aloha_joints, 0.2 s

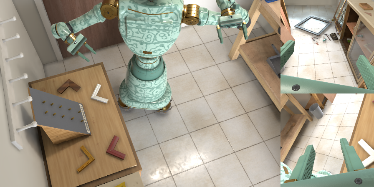R joints 23 58 24 121 -100 105 -43, 407 -300 286, 36 79 -49, 80 -53 -26, 45. L joints -10 78 86 144 -144 121 -4, 341 432 438, 91 24 -33, 20 -97 -15, 110. Torso joints 305. Base. Camera 1323 28 1502, -50 -3 -86, -9 100 2
[-0.173, 1.362, 1.501, 2.508, -2.513, 2.109, -0.077, 1.00, 0.404, 1.009, 0.412, 2.111, -1.745, 1.834, -0.743, 0.41, 0.305, 0.000, 0.000, 0.000]

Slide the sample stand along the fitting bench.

[-0.174, 1.362, 1.499, 2.509, -2.515, 2.109, -0.075, 1.00, 0.347, 1.042, 0.420, 1.955, -1.767, 1.854, -0.814, 0.41, 0.305, 0.000, 0.000, 0.000]
